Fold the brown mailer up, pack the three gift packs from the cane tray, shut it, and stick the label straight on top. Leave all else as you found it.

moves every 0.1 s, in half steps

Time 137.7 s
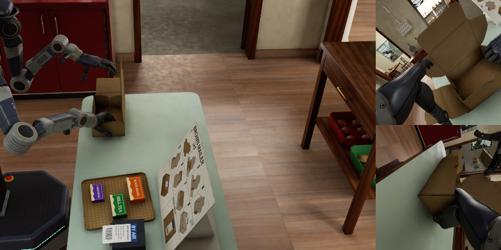C537 R421824657560580508491497600006t514535624i521556624m504556625r487557622l473557609e361759562 L403789717530595496406531512096t515536606i521371607m504370608r487369604l469375583e308802725

L511462563500560483500
L510476569496560484500
L509496577491560487500
L509514585486560488500
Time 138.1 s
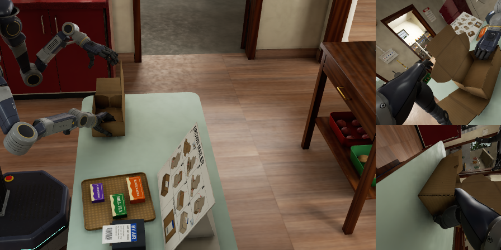C537 R421824657560580508491497600006t514535624i521555624m504556625r487556621l473557609e361759562 L405784732536591478425542550096t515536606i521371607m504370608r487369604l469375583e317799737

L508528590485558489500
L507532586486552490500
L508530576486546490500
L507526564487540492500e541450567
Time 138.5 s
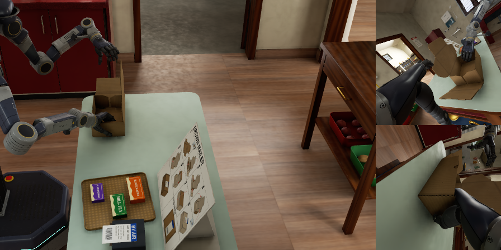C537 R421824657560580508491497600006t514535624i521555624m504556625r487556621l473557609e361759562 L406790750530584454454554570096t515536606i521371607m504370608r487369604l469375583e327791753

L504516539492524496500
hold
Rt502508498r501499500
hold
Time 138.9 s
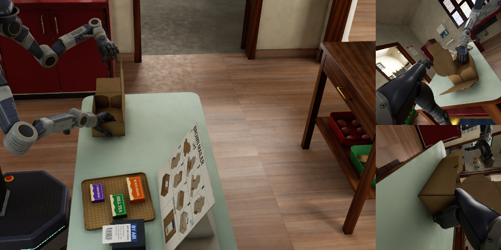C537 R421824657560580508491497600006t514535624i521555624m504556625r487556621l473557609e361759562 L407792755526581448463558573096t515536606i521371607m504370608r487369604l469375583e330787758

hold
Lt500498502i500503504m500501501r500501501
Lt501491508i500506507m500506506r500504504l500501502
Lt500485513i500518514m500513511r500512510l501504506
